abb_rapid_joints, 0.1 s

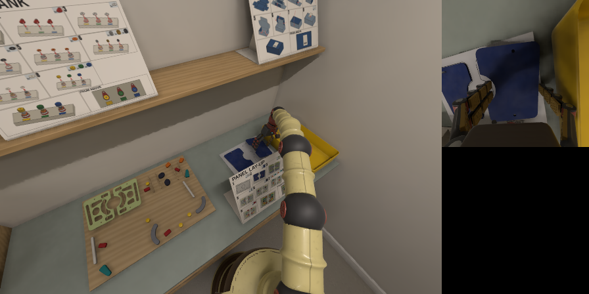R joints -1 68 8 40 11 72 -37, 827 65 33, -13 17 -98, 55 -81 -21, 108. Torso joints 258. Base. Camera 58 206 904, 62 12 -77, 19 -98 0
MoveAbsJ [-1.2,67.9,7.6,39.7,10.6,72.0,-37.0], vmax, fine, tool0;
g_MoveTo 107.7;
Set_torso [257.5];
Set_base [0.0,0.0,0.0];

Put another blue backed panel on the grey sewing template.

MoveAbsJ [-1.2,68.1,7.6,39.6,10.8,72.2,-37.1], vmax, fine, tool0;
g_MoveTo 95.6;
Set_base [-0.1,0.0,0.0];
